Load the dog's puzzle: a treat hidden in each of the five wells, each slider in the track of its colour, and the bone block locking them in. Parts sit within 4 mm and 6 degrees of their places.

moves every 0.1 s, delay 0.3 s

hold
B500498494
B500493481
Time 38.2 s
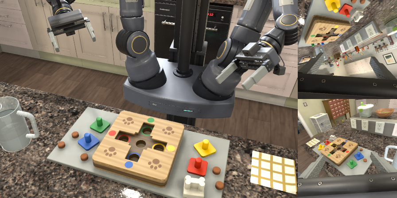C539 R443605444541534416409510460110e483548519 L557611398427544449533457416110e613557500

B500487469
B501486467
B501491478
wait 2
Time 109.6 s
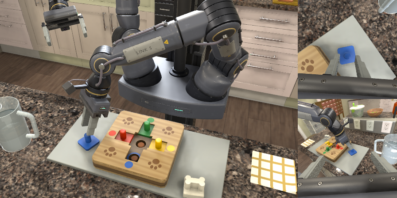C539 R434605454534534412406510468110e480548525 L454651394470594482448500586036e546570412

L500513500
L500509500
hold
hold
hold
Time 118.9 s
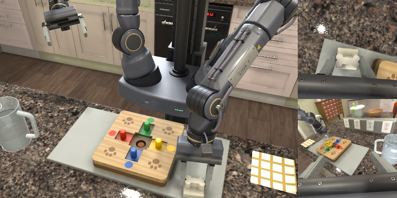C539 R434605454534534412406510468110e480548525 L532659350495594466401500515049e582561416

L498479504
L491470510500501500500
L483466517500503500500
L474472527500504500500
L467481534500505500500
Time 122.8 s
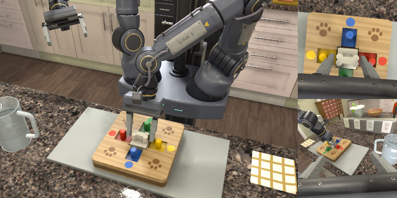C539 R434605454534534412406510468110e480548525 L496651386490594468405501531062e566556423

L517470516
L524473523
L528477527
L528482527
L525485525
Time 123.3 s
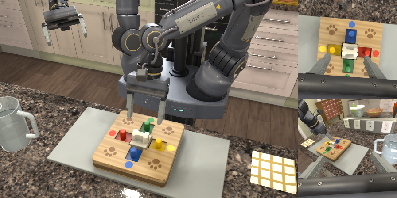C539 R434605454534534412406510468110e480548525 L500635391490594468405501532080e574553429

L521489520
L517491516
L512494511
L508496507
L504497504
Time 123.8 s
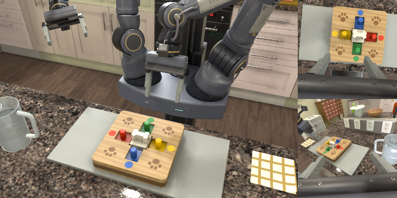C539 R434605454534534412406510468110e480548525 L512627403490594468405501531080e589549443

L502498502
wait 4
L500500500
hold
hold
hold
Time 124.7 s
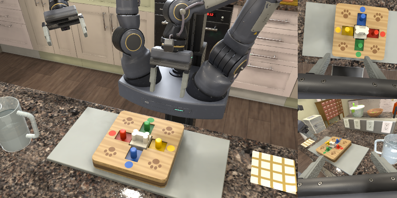C539 R434605454534534412406510468110e480548525 L515625406490594468405501531080e593549446

L501500500
hold
hold
hold
hold
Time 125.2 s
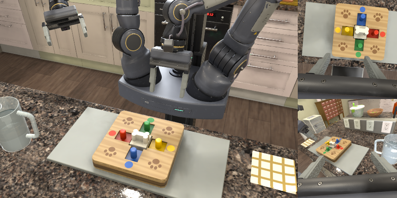C539 R434605454534534412406510468110e480548525 L515626406490594468405501531080e593549446

hold
hold
hold
hold
hold
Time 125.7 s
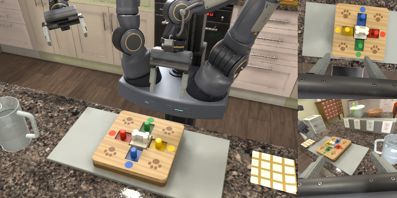C539 R434605454534534412406510468110e480548525 L515626405490594468405501531080e593549446

done
